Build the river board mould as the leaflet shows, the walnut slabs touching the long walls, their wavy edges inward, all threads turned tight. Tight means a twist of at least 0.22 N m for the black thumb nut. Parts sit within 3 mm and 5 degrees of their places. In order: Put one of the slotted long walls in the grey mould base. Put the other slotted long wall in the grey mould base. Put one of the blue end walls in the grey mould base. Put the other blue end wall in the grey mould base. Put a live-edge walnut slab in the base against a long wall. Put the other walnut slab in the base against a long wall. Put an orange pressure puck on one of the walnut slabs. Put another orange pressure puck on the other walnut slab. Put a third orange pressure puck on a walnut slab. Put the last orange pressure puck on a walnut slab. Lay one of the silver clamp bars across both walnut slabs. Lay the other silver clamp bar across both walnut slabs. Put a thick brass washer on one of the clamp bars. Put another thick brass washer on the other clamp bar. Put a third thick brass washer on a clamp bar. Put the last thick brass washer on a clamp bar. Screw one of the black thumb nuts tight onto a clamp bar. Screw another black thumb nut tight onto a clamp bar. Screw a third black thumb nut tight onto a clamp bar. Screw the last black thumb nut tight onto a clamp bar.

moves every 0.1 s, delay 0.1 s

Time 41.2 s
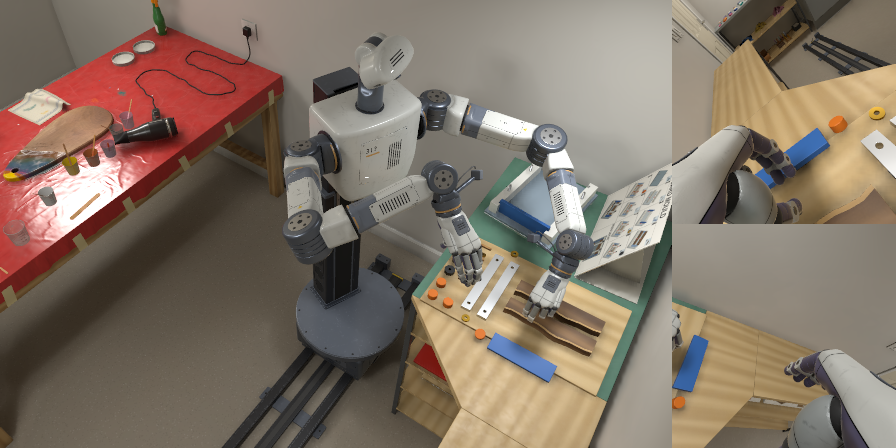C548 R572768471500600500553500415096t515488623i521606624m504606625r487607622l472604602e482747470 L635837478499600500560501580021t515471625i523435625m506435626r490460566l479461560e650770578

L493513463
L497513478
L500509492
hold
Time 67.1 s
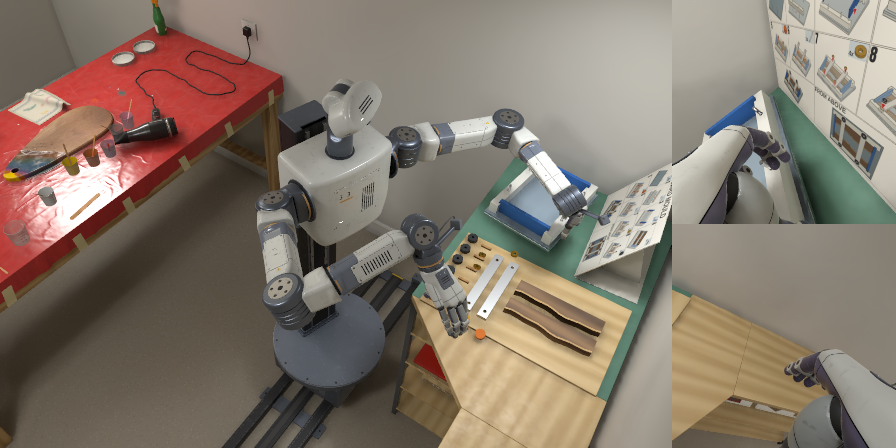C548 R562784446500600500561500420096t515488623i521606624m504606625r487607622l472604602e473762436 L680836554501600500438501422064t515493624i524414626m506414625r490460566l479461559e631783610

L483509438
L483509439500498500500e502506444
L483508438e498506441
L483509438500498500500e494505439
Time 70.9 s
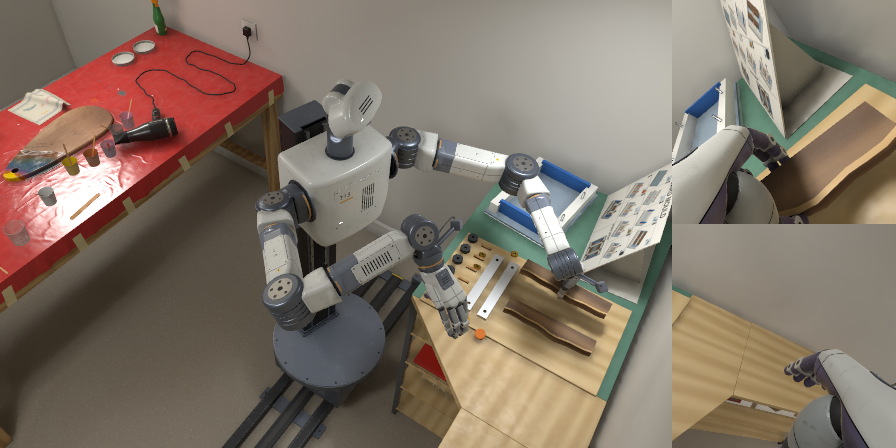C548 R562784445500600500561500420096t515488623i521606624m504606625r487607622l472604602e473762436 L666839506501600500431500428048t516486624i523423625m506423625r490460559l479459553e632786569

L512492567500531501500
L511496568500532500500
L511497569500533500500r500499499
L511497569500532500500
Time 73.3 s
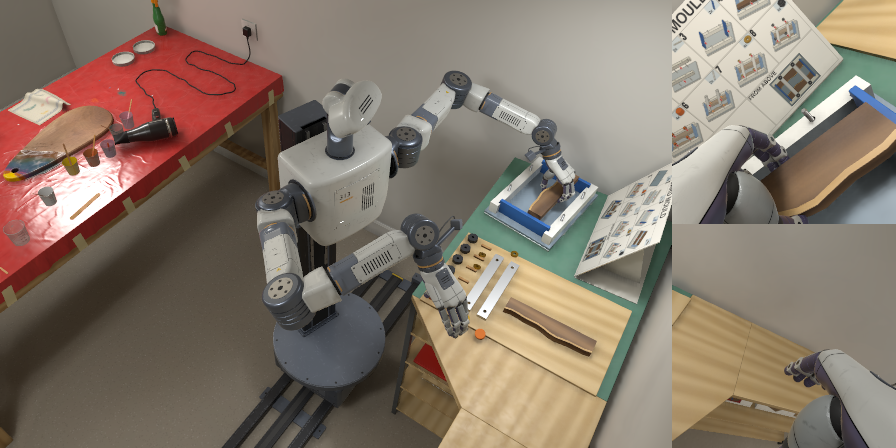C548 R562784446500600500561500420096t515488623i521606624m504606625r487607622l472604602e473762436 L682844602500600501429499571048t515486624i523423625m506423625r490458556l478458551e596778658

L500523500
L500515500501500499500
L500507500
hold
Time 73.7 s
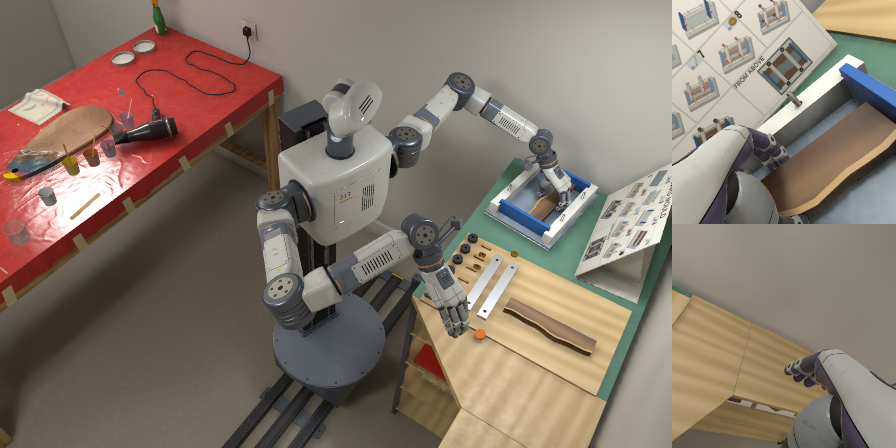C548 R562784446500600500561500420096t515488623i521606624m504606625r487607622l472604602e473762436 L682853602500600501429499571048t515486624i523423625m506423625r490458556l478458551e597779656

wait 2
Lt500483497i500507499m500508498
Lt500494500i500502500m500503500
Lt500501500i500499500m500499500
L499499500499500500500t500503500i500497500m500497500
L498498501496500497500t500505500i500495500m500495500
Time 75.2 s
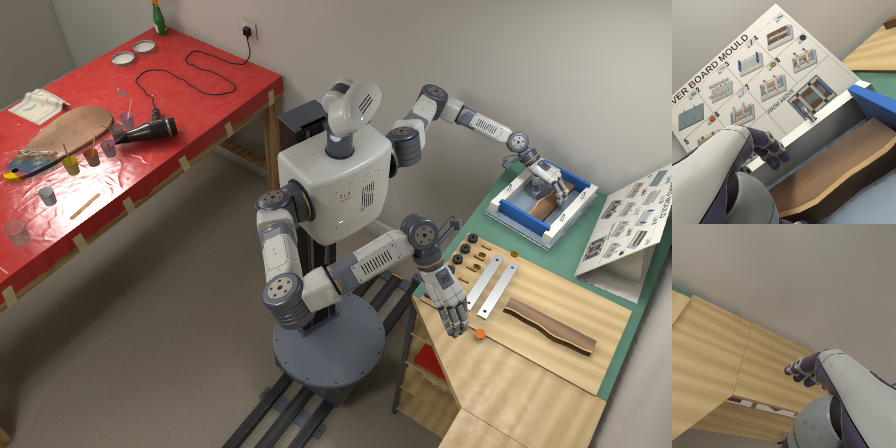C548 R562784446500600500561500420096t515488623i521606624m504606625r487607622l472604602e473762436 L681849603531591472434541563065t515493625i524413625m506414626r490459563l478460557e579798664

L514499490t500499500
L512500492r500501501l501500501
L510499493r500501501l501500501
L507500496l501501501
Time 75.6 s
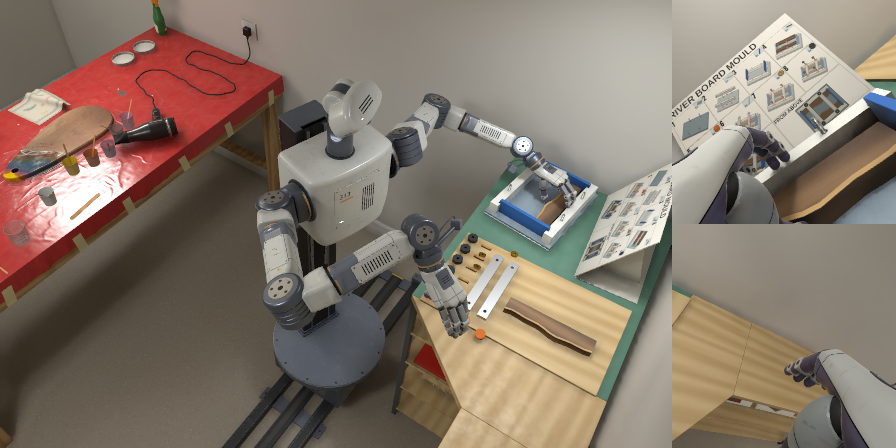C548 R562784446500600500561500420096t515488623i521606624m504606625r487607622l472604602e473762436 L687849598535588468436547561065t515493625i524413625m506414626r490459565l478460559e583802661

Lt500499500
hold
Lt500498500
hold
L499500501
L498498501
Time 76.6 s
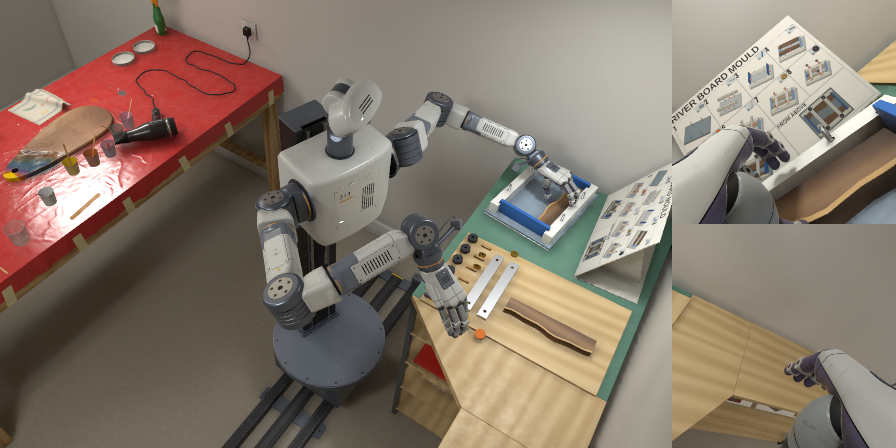C548 R562784446500600500561500420096t515488623i521606624m504606625r487607622l472604602e473762436 L688845597534588468437547562063t515492624i524413625m506414626r490460566l479461560e584800661

L486474450509515499500
L483487440511519500500
L482497435512521500500
L482501434512522500500
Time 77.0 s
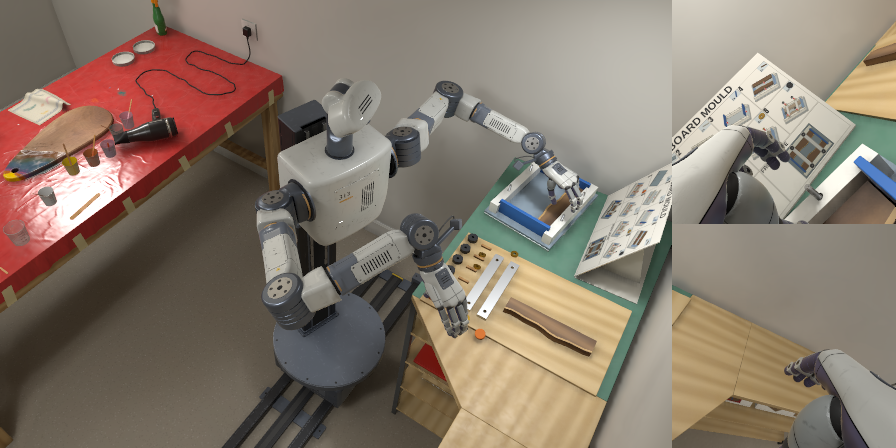C548 R562784446500600500561500420096t515488623i521606624m504606625r487607622l472604602e473762436 L682834579529592473451539578064t515493624i524413625m506414626r490460566l479461560e593788659

L481504435511521500500
L481504435510521501500
L481504435510522501500
L481503435509522502500
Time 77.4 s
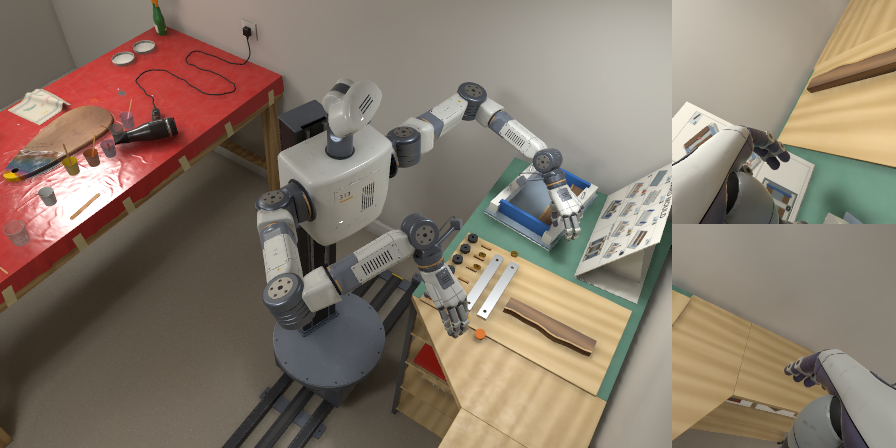C548 R562784446500600500561500420096t515488623i521606624m504606625r487607622l472604602e473762436 L674836552521596480478524594064t515493624i524413625m506414626r490460566l479461560e609783647

L481504435509522502500
L481504435509522502500
L481504436508522503500
L481504434507523504500e525492428
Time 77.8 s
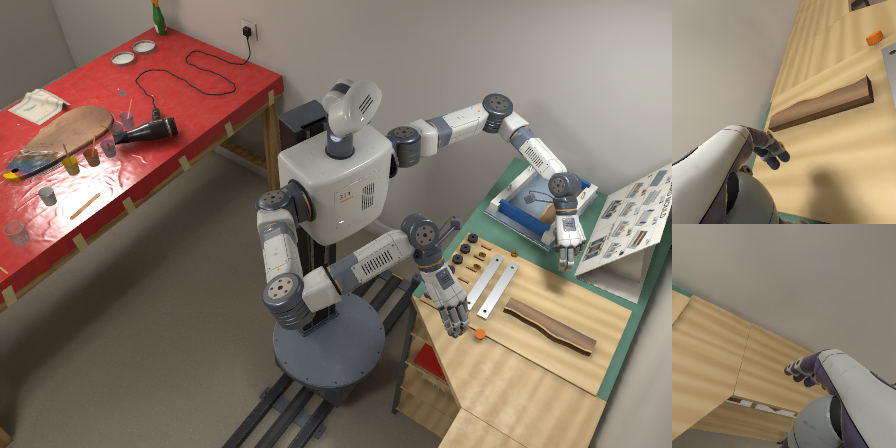C548 R562784446500600500561500420096t515488623i521606624m504606625r487607622l472604602e473762436 L666837525514598488508511599064t515493624i524413625m506414626r490460566l479461560e625779624

L481505435507523504500e519493424
L482506436507522503500
L482511440506521504500
L484515446505519504500
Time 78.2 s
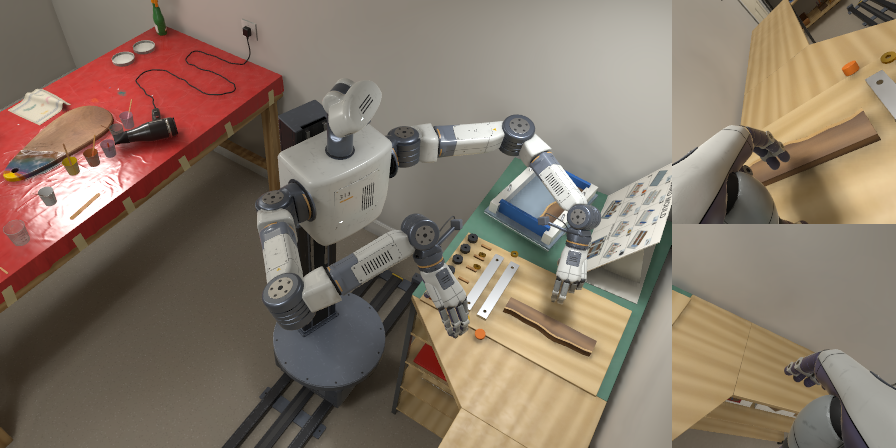C548 R562784446500600500561500420096t515488623i521606624m504606625r487607622l472604602e473762436 L658840499505600496540502592064t515493624i524413625m506414626r490460566l479461560e634777593

L489519463503513503500
L494519480501506501500
L498512493500502500500
hold
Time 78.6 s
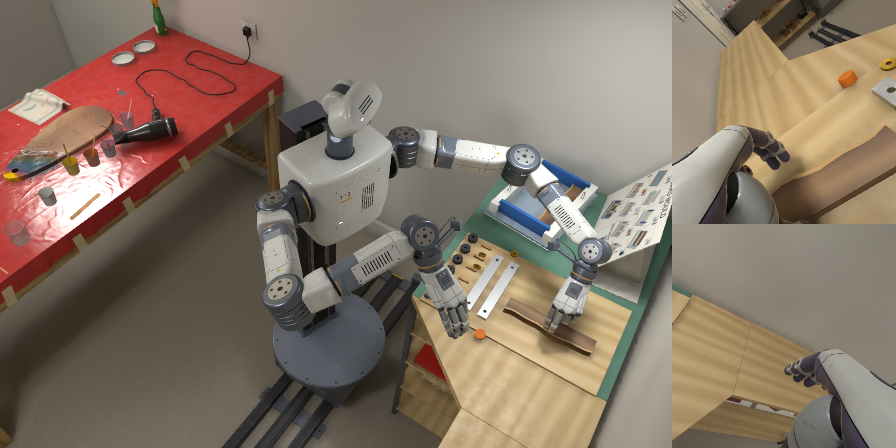C548 R562784445500600500561500420096t515488623i521606624m504606625r487607622l472604602e473762436 L653847482500600500557500582064t515493624i524413625m506414626r490460566l479461560e632783570

L501500501500500500500
L500500500
hold
hold
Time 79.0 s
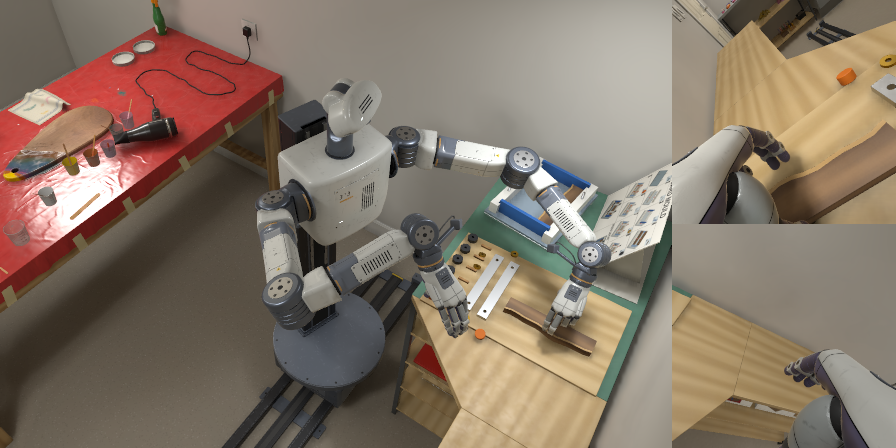C548 R562784446500600500561500420096t515488623i521606624m504606625r487607622l472604602e473762436 L653848482500600500558500582064t515493624i524413625m506414626r490460566l479461560e632783569

hold
L501509500
L501518500e498506498
L501524500e498509495
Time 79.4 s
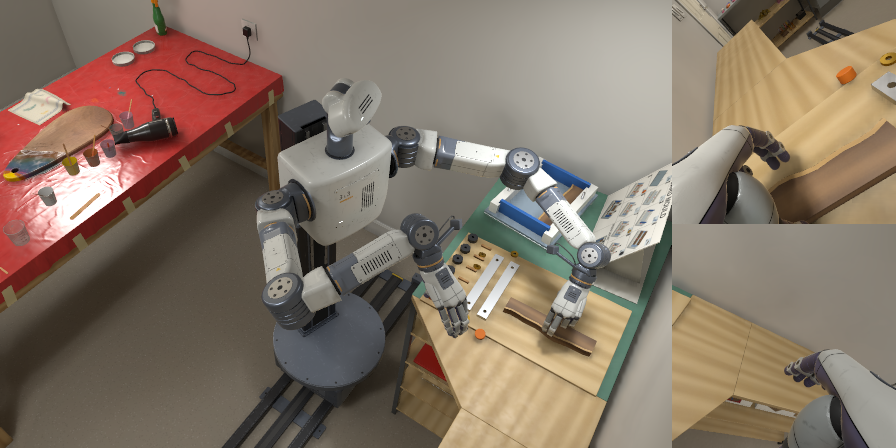C548 R562784446500600500561500420096t515488623i521606624m504606625r487607622l472604602e473762436 L653850482500600500558500582064t515493624i524413625m506414626r490460566l479461560e632784568

L501522500e498509496
L500514500
L500505500499500500500
hold
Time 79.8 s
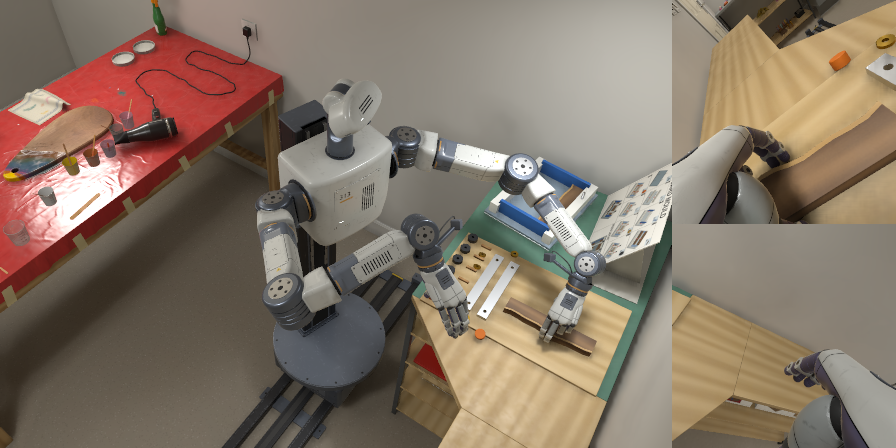C548 R562784446500600500561500420096t515488623i521606624m504606625r487607622l472604602e473762436 L653857481500600500558500582064t515493624i524413625m506414626r490460566l479461560e631788567

hold
Lt500495500i500505500m500505500
hold
Li500505500m500505500
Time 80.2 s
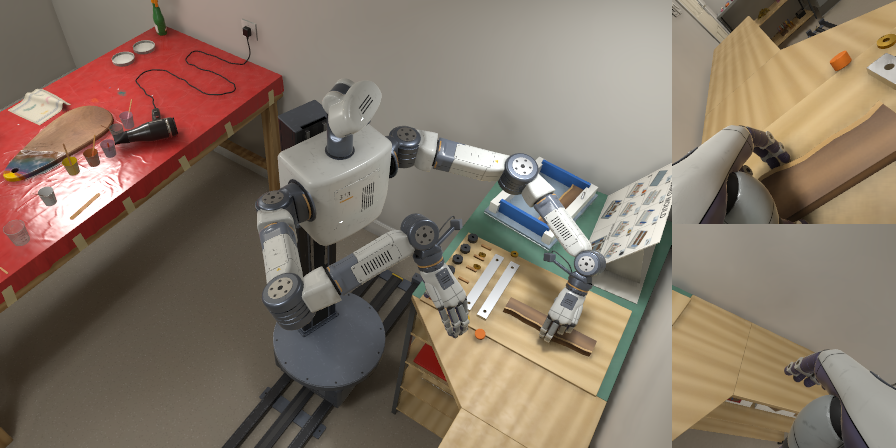C548 R562784446500600500561500420096t515488623i521606624m504606625r487607622l472604602e473762436 L653857481500600499558500582059t515491625i524416625m506416626r490460566l479461560e631788567

Lt500496500i500505500m500505500
Lt500496500i500505500m500501500
Lt500501500i500505500
Li500505500
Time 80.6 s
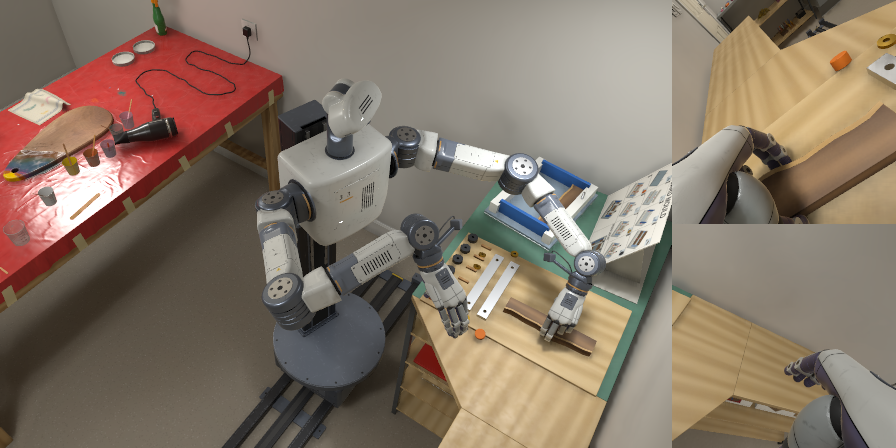C548 R562784446500600500561500420096t515488623i521606624m504606625r487607622l472604602e473762436 L653857481500600499558500582052t515487625i524422625m506419626r490460566l479461560e631788567

Lt500499500i501500500
Lt500491500i500503500m500505499r500500499l500500499
Lt501483498i499506499m500508498r500500497l500500497
L500498500t501478496i499510498m500510497l501500497
L500490501r500500497
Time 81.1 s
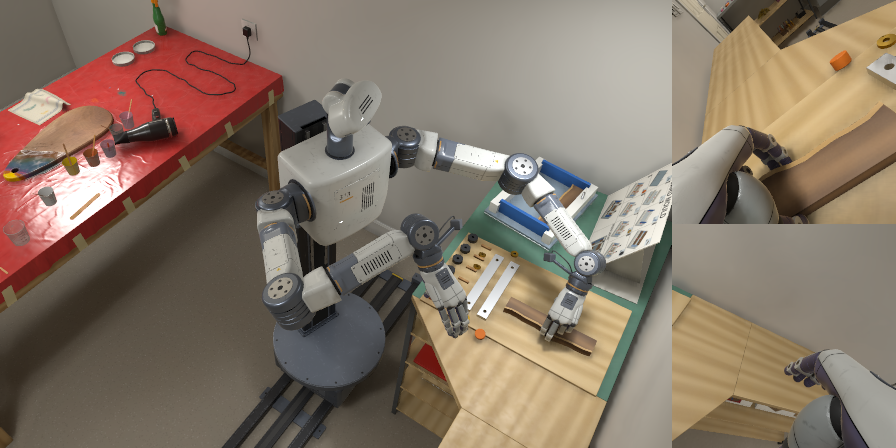C548 R562784446500600500561500420096t515488623i521606624m504606625r487607622l472604602e473762436 L653857481500600500558500582050t515487625i524424625m506420625r490460565l479461558e631788567

L500478503500499500500t501479496i499511498m500512497r500500497l501499497
L501462511500496500500m500512498
Re500500500 L503452523500493500500r500500497l500500498e507472535
L506454540500488500500r500499497l500500498
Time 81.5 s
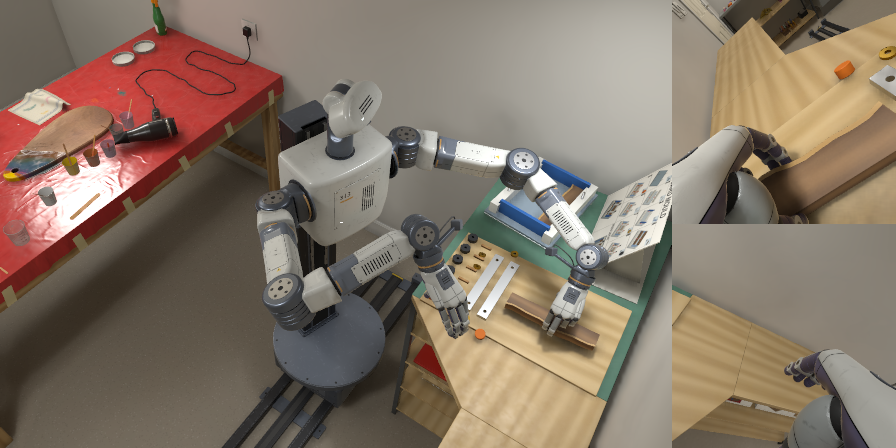C548 R562784446500600500561500420096t515488623i521606624m504606625r487607622l472604602e473762436 L653849483500600500556500583048t515486624i524425625m506420625r490460561l479460555e632784571

L508466554500484500500
L510481564500481501500
L511490567500479501500r500499498l500499498
L510496567500479501500
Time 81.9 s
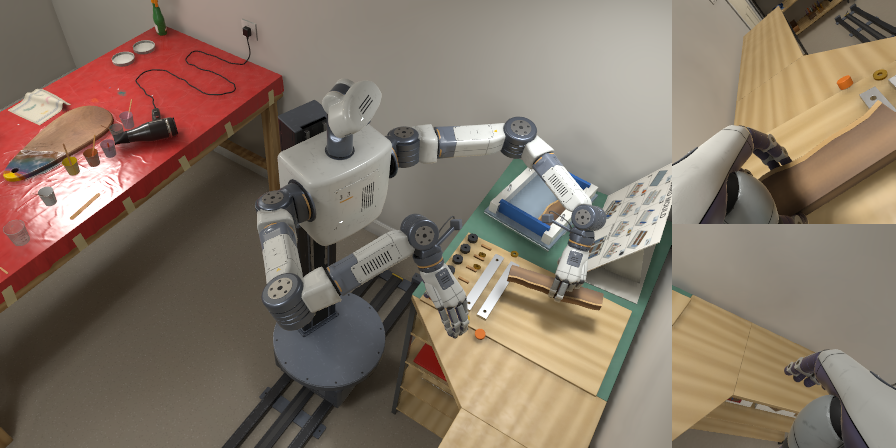C548 R562784446500600500561500420096t515488623i521606624m504606625r487607622l472604602e473762436 L657835504501600500537500593048t515486624i524425625m506420625r490460559l479460553e633775597

L509497566500480500500
L510498567501480500500r500499499l500499499
L511498567501479500500
L511498567500479501500
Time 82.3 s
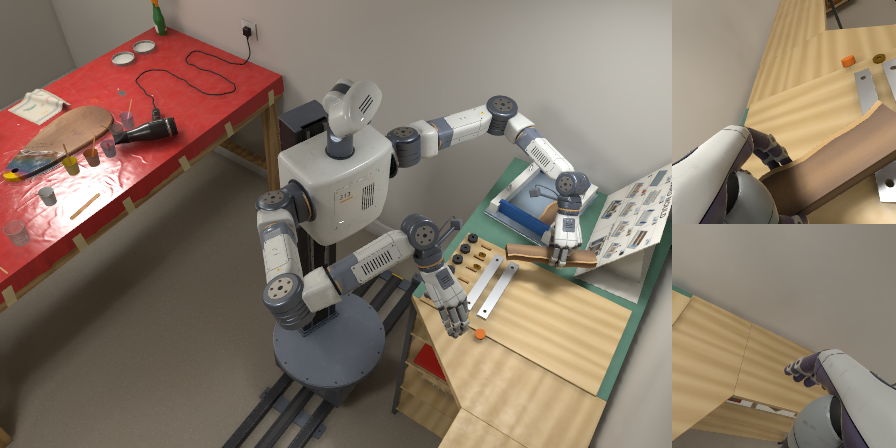C548 R562784446500600500561500420096t515488623i521606624m504606625r487607622l472604602e473762436 L661833532501600500508500600048t515486624i524425625m506420625r490459557l478459551e624778626

L510498568500479501500r499499499e462515549
L510498568500479500500e462517543
L510498568501479500500e461518538
L510498567501480500500
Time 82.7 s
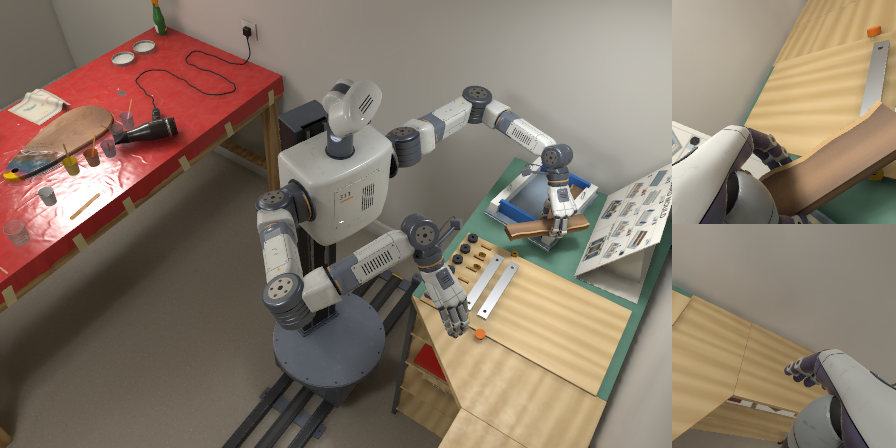C548 R562784446500600500561500420096t515488623i521606624m504606625r487607622l472604602e473762436 L665833560500600499477501597048t515486624i524425625m506420625r490457556l478458551e609784647

L510498567500480500500
L510498567500479500500
L511500567501479500500
L510504564501480500500e472506515
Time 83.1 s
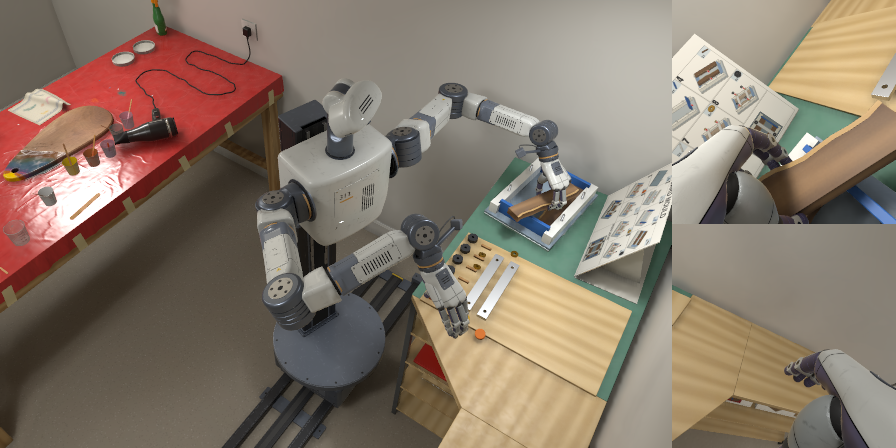C548 R562784446500600500561500420096t515488623i521606624m504606625r487607622l472604602e473762436 L669832588500600499449501586048t515486624i524425625m506420625r490457556l478458550e593789659

L509509557500482500500e477507511
L506515540500488500500
L504517522501493500500
L502511508
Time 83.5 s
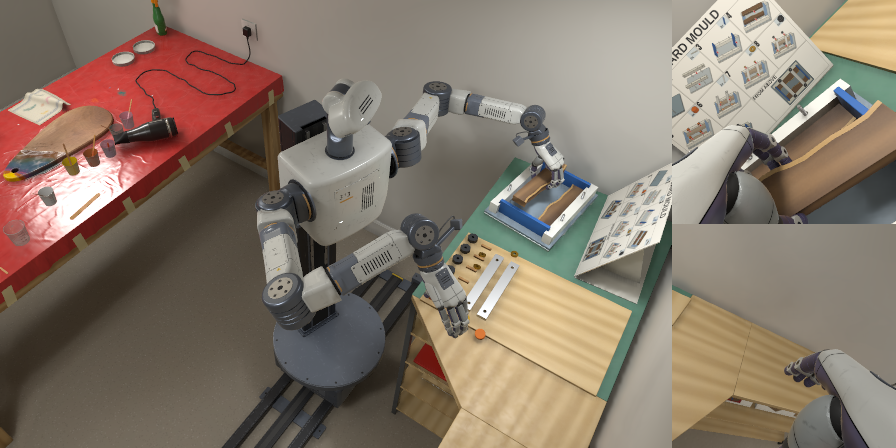C548 R562784446500600500561500420096t515488623i521606624m504606625r487607622l472604602e473762436 L673836611500600499430501571048t515486624i524425625m506420625r490457556l478458550e583792664

L500504502
L499500500500500500500
hold
L500500500
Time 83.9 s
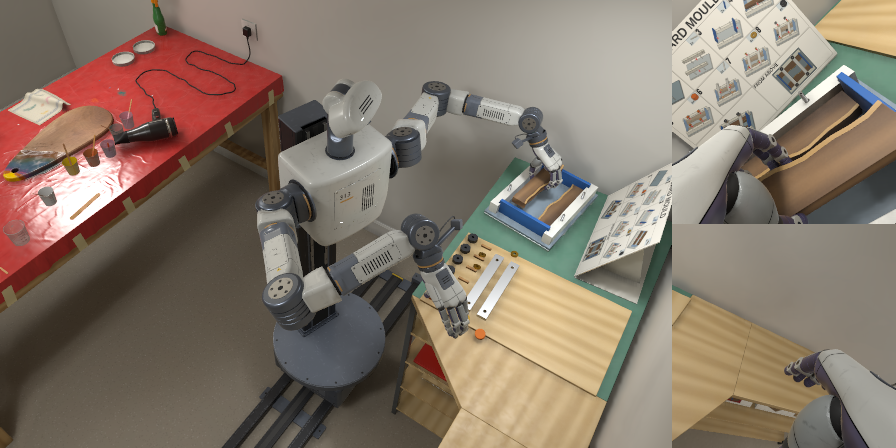C548 R562784446500600500561500420096t515488623i521606624m504606625r487607622l472604602e473762436 L673839613500600500428500569048t515486624i524425625m506420625r490457556l478458550e582792664

L500504499
L500509499501501499500
L500513499
L500517500
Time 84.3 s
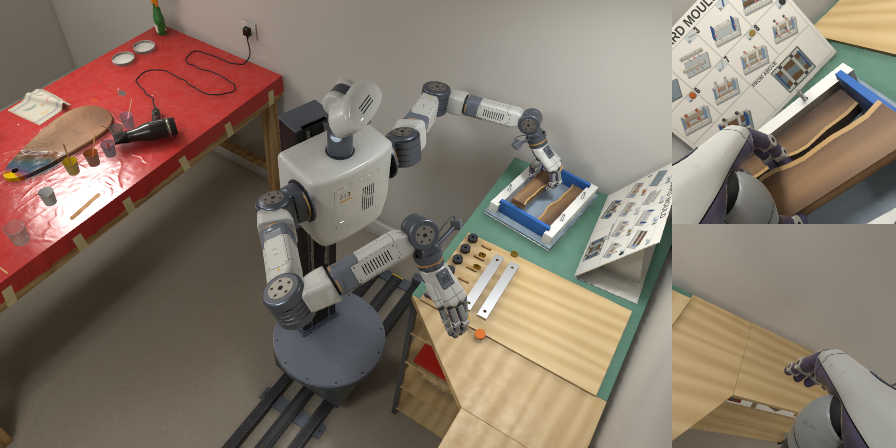C548 R562784446500600500561500420096t515488623i521606624m504606625r487607622l472604602e473762436 L673841613501600500428500569048t515486624i524425625m506420625r490457556l478458550e582792664

L500522500
L500525500
L500520500e499507499
L500514500
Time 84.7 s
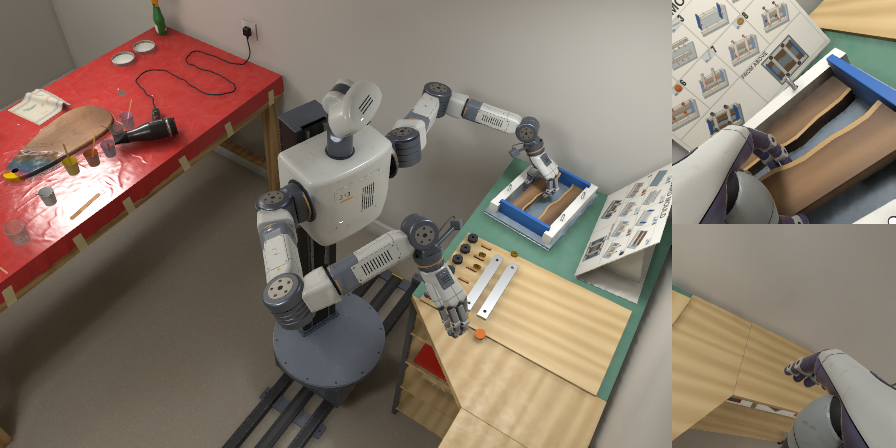C548 R562784446500600500561500420096t515488623i521606624m504606625r487607622l472604602e473762436 L673850613501600501428500570048t515486624i524425625m506420625r490457556l478458550e583793664

L499507500
L499502500
hold
hold
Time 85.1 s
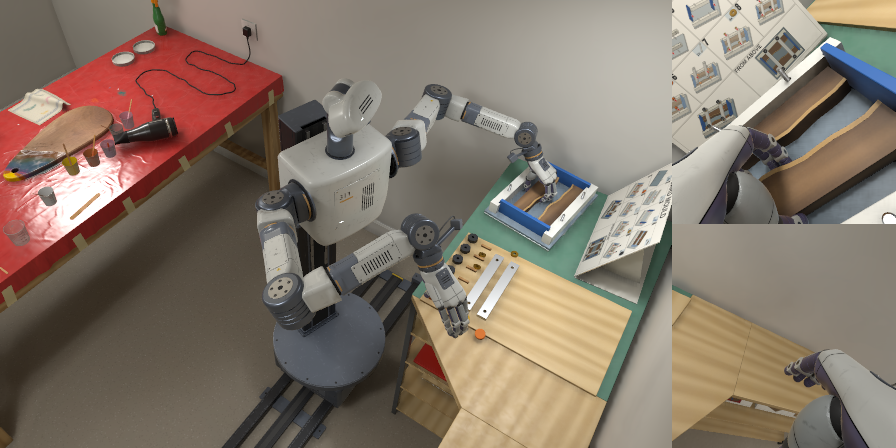C548 R562784446500600500561500420096t515488623i521606624m504606625r487607622l472604602e473762436 L673854613501600501428500570048t515486624i524425625m506420625r490457556l478458550e583794663

Lt501484498i499508499m500509498
Lt500495500i500503500m500503500
L500499500t500501500i500499500m500499500
Lt500503500i500497500m500497500
Lt500504500i500495500m500495500
Lt500506500i500490500m500493500r500500503l500501504
Lt500504500i500492500m500496500r500501504l500501503
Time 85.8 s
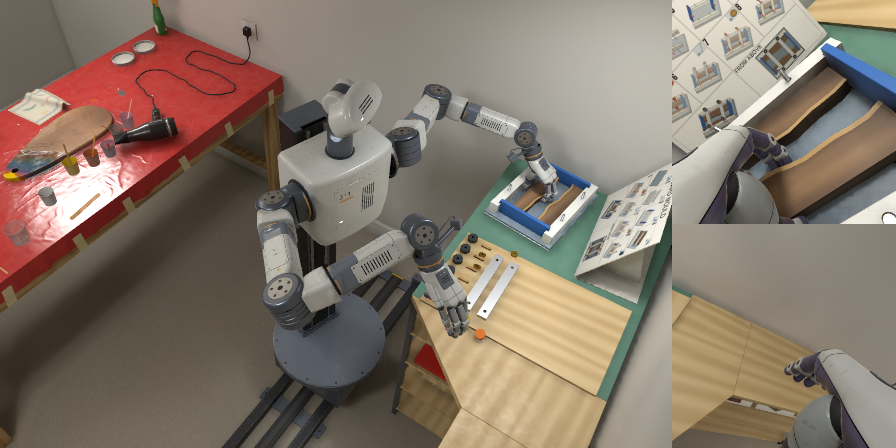C548 R562784446500600500561500420096t515488623i521606624m504606625r487607622l472604602e473762436 L673854613501600501428500570055t515489625i524421625m506417626r490457556l478458550e583794663

Lt500502500r500502507l501502505
Lr500501504l500500503
Lr500499504l500500503
L500499500500500501500r500500502l500500503
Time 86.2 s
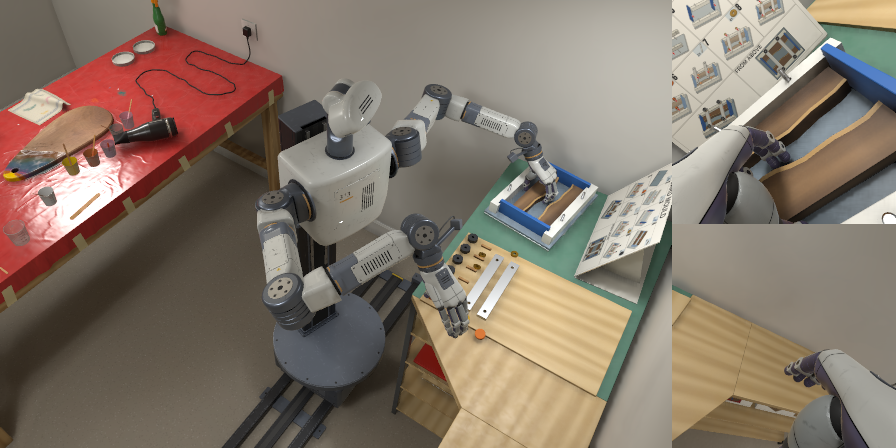C548 R562784446500600500561500420096t515488623i521606624m504606625r487607622l472604602e473762436 L673854613501600501428500570065t515493625i524414625m506413626r490459562l478460556e583794663

L500498499503500503500r500500502l501500502
L501497498506500507500
L501495496510500511500r500501501l501500501
L502493494513500514500
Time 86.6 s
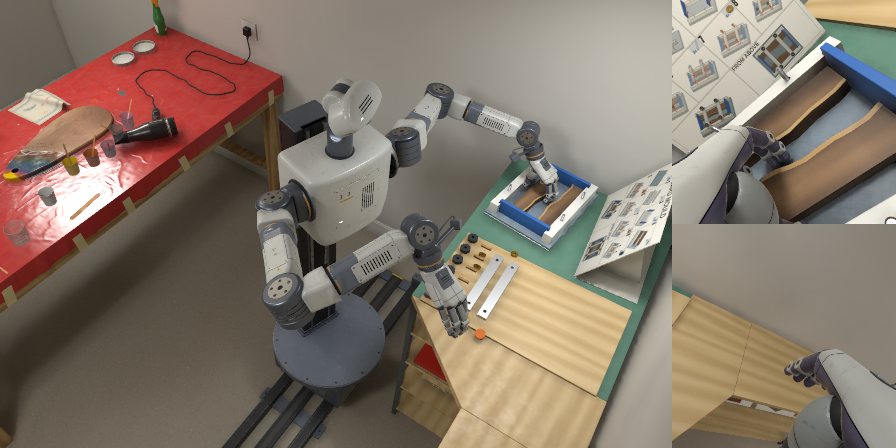C548 R562784446500600500561500420096t515488623i521606624m504606625r487607622l472604602e473762436 L673853613496600505429494570065t515493625i524414625m506413626r490459565l478460558e585792662

L502492494515500515500r500501501l500501501
L501493495515499515500
L497494498513499514500
L493495502511500511500
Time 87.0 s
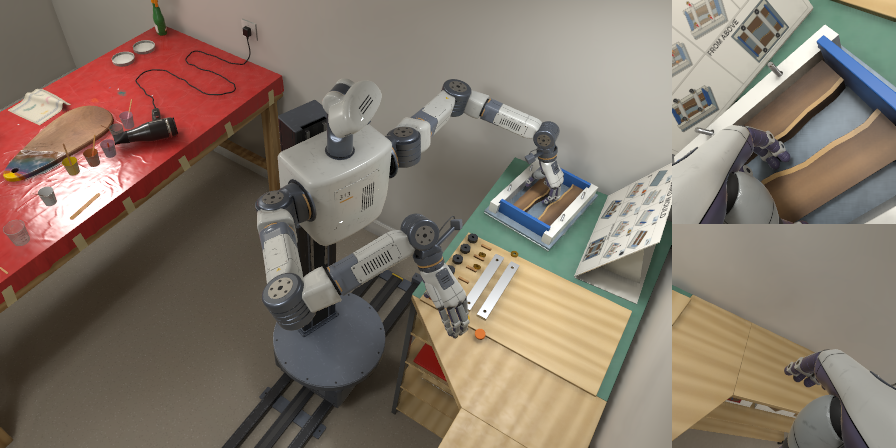C548 R562784446500600500561500420096t515488623i521606624m504606625r487607622l472604602e473762436 L673850612476594523432467565065t515493625i524414625m506413626r490460566l478461559e598785656

L491497506507500507500
L490499508m500501500
L490500509e489504508
L490500509
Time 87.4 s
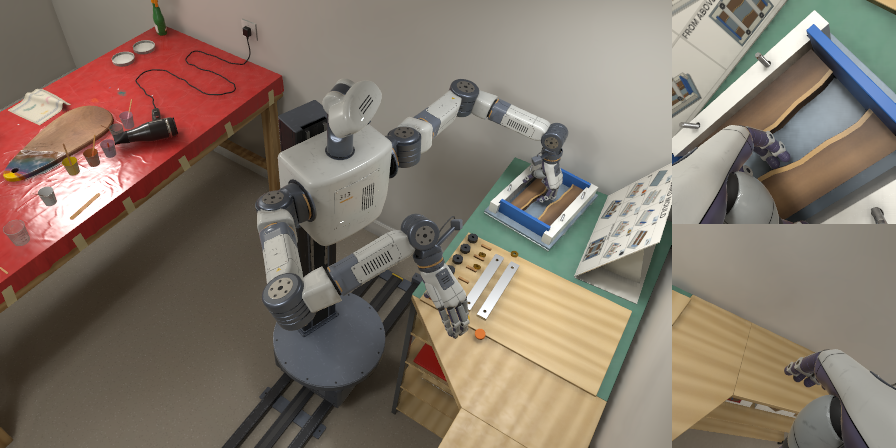C548 R562784446500600500561500420096t515488623i521606624m504606625r487607622l472604602e473762436 L669848614466588533436452561065t515493625i524414625m506413626r490460566l478461560e601783654

L494500505
hold
Lm500502499
hold
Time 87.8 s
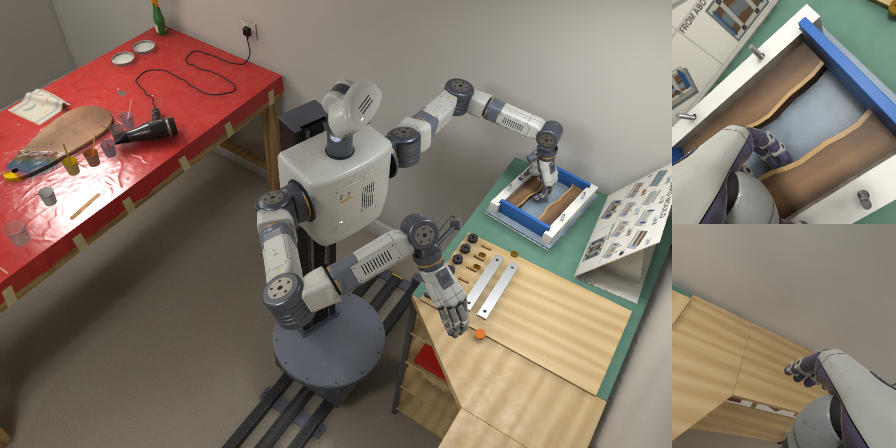C548 R562784446500600500561500420096t515488623i521606624m504606625r487607622l472604602e473762436 L666848616466588533436453561065t515493625i524414625m506413626r490460566l478461560e598784656

hold
L499500501
hold
L499500501m500502500
hold
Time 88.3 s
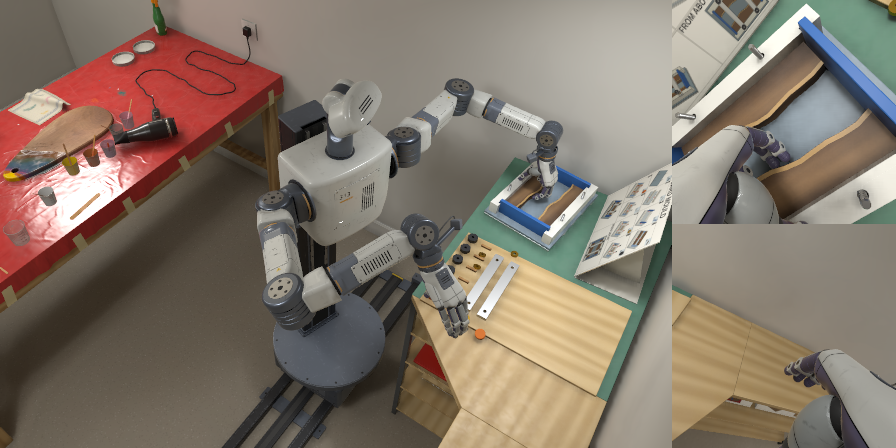C548 R562784446500600500561500420096t515488623i521606624m504606625r487607622l472604602e473762436 L666848616466588533436453561065t515493625i524414625m506413625r490460566l478461560e598784656

hold
L501500500t500495500i500506500m500501501
L501498499t500489500i500511500m500500501
L500490498t500499500i499500500m500501500
L497480496499502500500t500497500i499499500m500504499r500500499l501500499
L488470487495508501500t500495499i499503499m500508499r500499498l501500498
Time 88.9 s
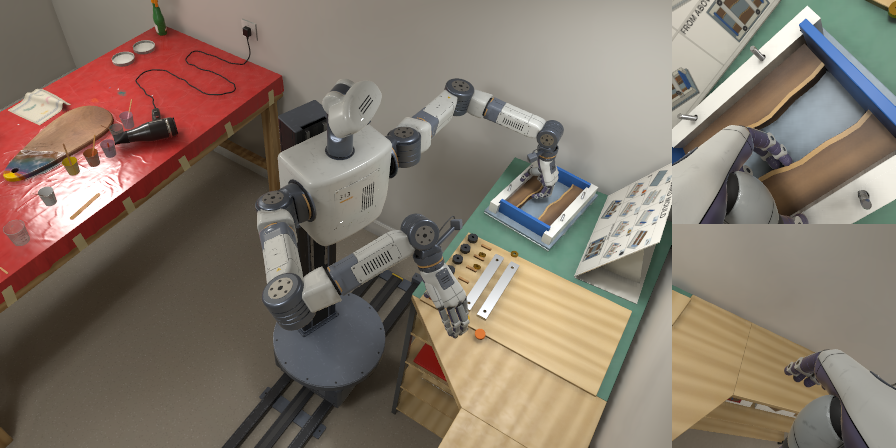C548 R562784446500600500561500420096t515488623i521606624m504606625r487607622l472604602e473762436 L666847616466588533436453561055t515486625i524419626m506413626r490460566l478461560e598784656

L478465477492514502500t500492499m500507499r500500497l501500497
L468474466489521504500t500498500i500504500m500504500r500500501l500500501e495506503
L461488458487526505500t500499501i501503501m500504501e496508502
L458500455486528504500t500502501i501500501m500501501e496507502
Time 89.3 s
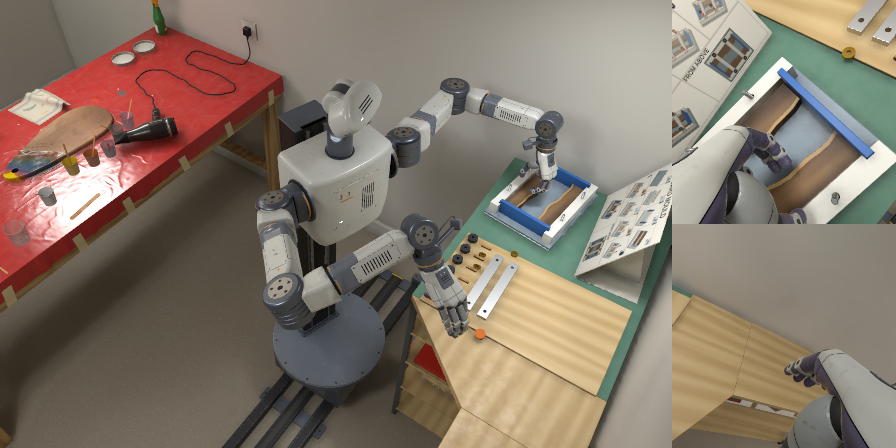C548 R562784446500600500561500420096t515488623i521606624m504606625r487607622l472604602e473762436 L658835607470590530450458576045t515482624i523422625m506421624r490460564l479461558e596785657

L456504454486529504500t501492499i500504500m500503500r500500499l501500500e499505500
L455506454487530504500t500499500i500501500m500501500r500500501e504504497
L456506453487530503500i500501500m500502500r500500501e508504494
L456507453488530502500r500500501l500500501e512503491
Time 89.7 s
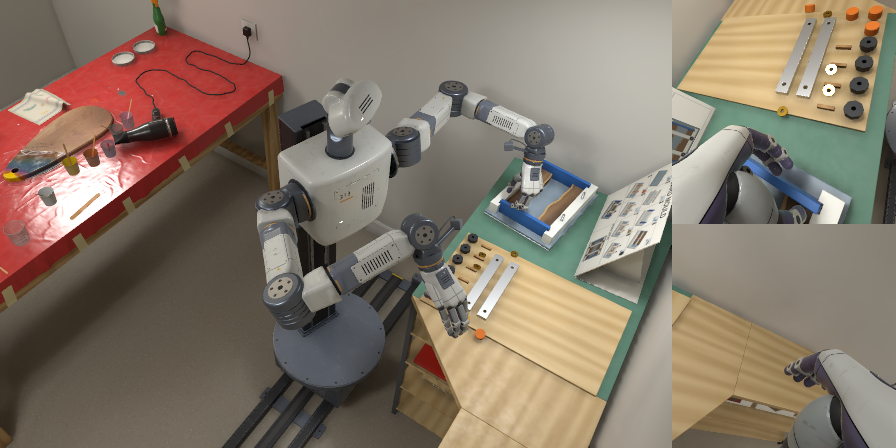C548 R562784446500600500561500420096t515488623i521606624m504606625r487607622l472604602e473762436 L641835588476594524488473595039t515479624i524425626m506423625r490460565l479461559e595787657

L457506453488530502500
L456507454489530502500
L456506454489530501500
L456506454490530501500
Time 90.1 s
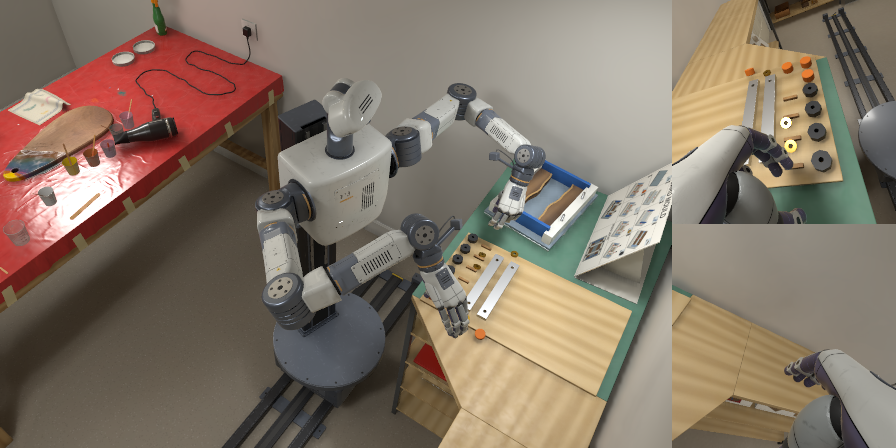C548 R562784446500600500561500420096t515488623i521606624m504606625r487607622l472604602e473762436 L623838569483597518530488594042t515481625i524425626m506424625r490460566l479461560e602787653

L456507454490530500500
L456507454491531499500
L455507453491532499500
L456506454492531498500
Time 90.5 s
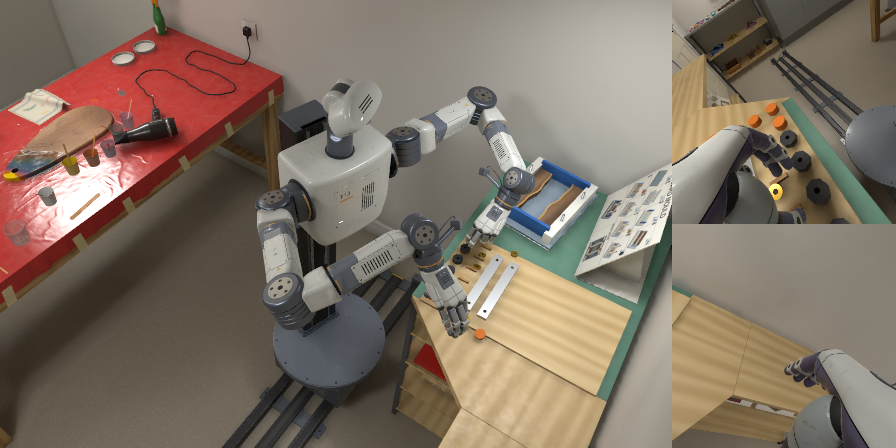C548 R562784446500600500561500420096t515488623i521606624m504606625r487607622l472604602e473762436 L606841550490599511568499573042t515481625i524425626m506425625r490460566l479461560e616781639

L457507454493530498500e534486432
L458508456493529497500e528484427
L461510459494527497500
L471511470496520498500
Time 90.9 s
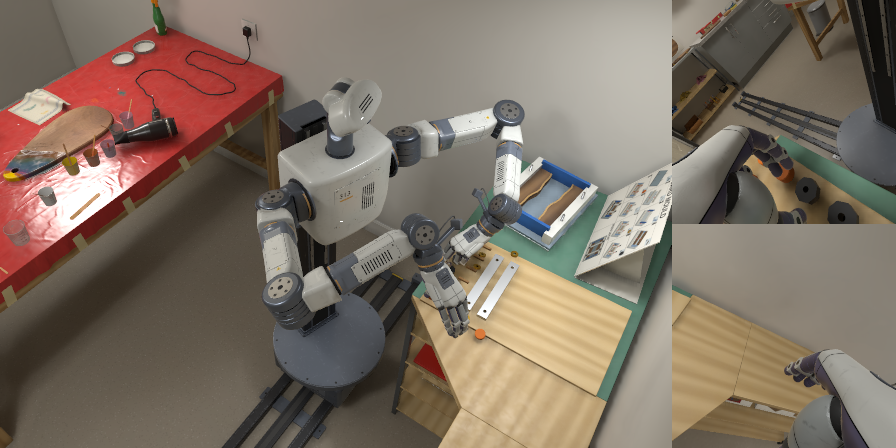C548 R562784446500600500561500420096t515488623i521606624m504606625r487607622l472604602e473761436 L588843531497600504593502537042t515481625i524425626m506425625r490460566l479461560e630775611

L481511481497513499500
L492507492498507499500
L498502498
hold
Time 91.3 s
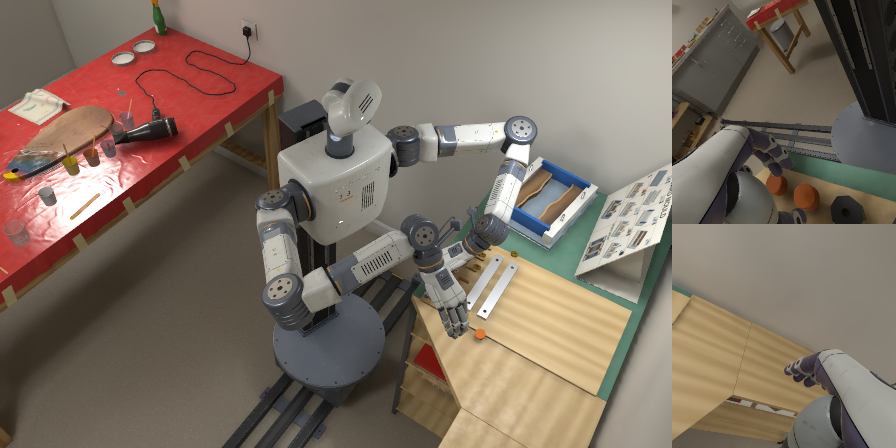C548 R562784446500600500561500420096t515488623i521606624m504606625r487607622l472604602e473761436 L580847521500600500599500516042t515481625i524425626m506425625r490460566l479461560e633775593

hold
L500510499
L500520499
Re500500501 L500526500e501507493
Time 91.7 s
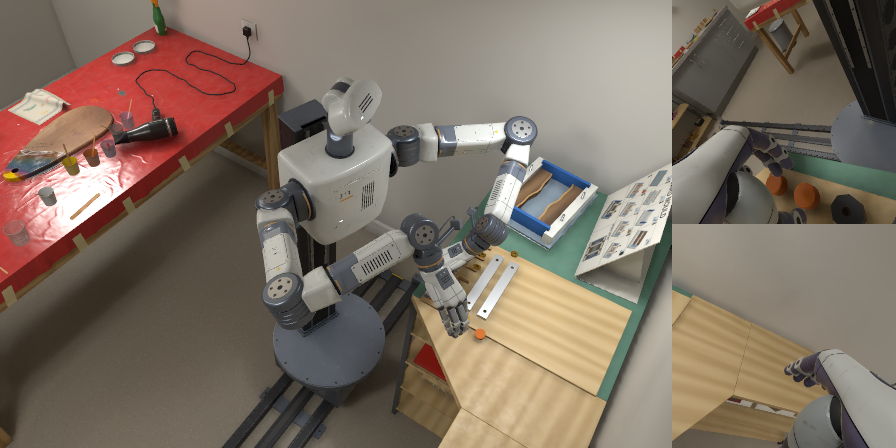C548 R562784446500600500561500420096t515488623i521606624m504606625r487607622l472604602e473761436 L580849521500600500599500516042t515481625i524425626m506425625r490460566l479461560e634775593

L500524501
L500515500
hold
hold
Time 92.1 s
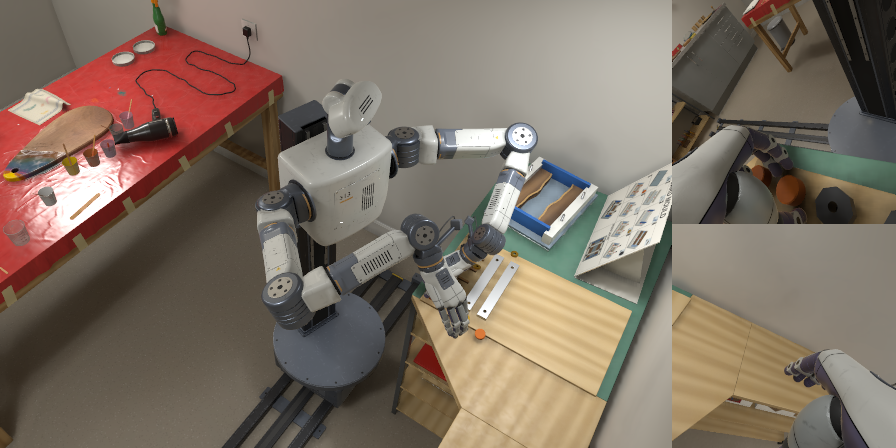C548 R562784446500600500561500420096t515488623i521606624m504606625r487607622l472604602e473761437 L580858521500600500599500516042t515481625i524425626m506425625r490460566l479461560e634778591

hold
Lt500494500i500506500m500505500
hold
Lt500494500i500506500m500505500
Lt500494500i500506500m500505500
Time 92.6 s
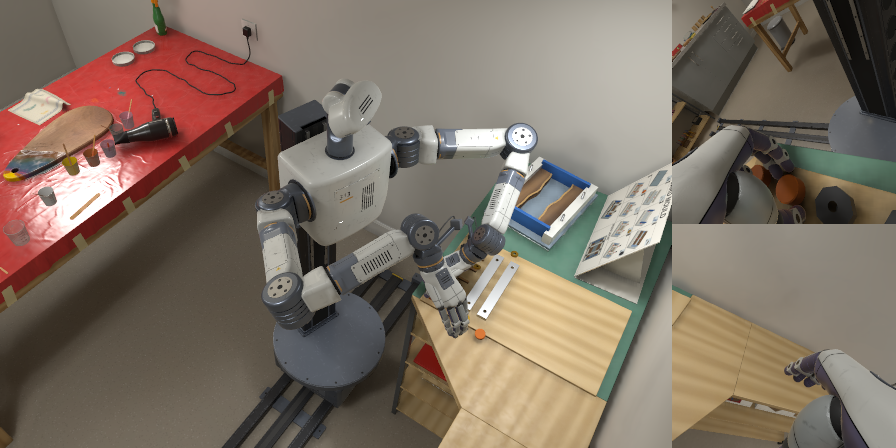C548 R562784446500600500561500420096t515488623i521606624m504606625r487607622l472604602e473761437 L580858521500600500599500516033t515477625i524429626m506428625r490460566l479461560e634778590

Lt500495500i500506500m500505500
Lt500494500i500506500m500505500
Lt500500499i500501499m500505500
Lt500494498i499504499m500501499l500500499
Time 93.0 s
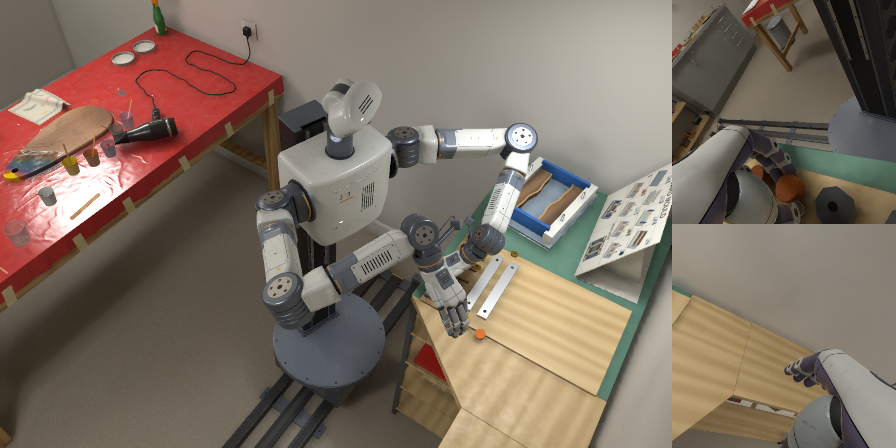C548 R562784446500600500561500420096t515488623i521606624m504606625r487607622l472604602e473761437 L580858521500600500599500516025t515474625i524434626m506433626r490460566l479461560e634778590

Lt501489497i499505498m500502498r500500498l500500498
Lt501485496i499507498m500504498r500500497l501500497
L501496501t502486497r500500497
L503487503500499500500t502487497r500500497l501499497
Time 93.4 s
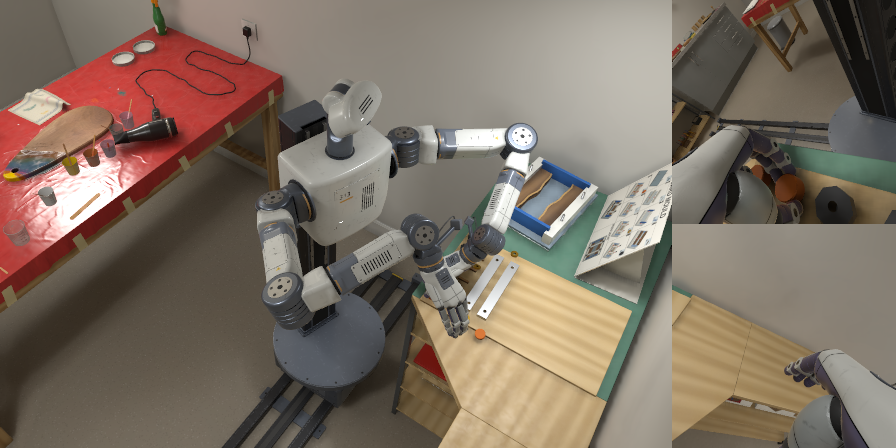C548 R562784446500600500561500420096t515488623i521606624m504606625r487607622l472604602e473761437 L580858521500600500599500516023t514472624i524434626m506434625r490460565l479461558e634778591

L509478510500497500500i499508498r500500497
L519472521500494500500r500500497l500500498
L529472533500491500500r500500497l500500498
L536477541500488500500
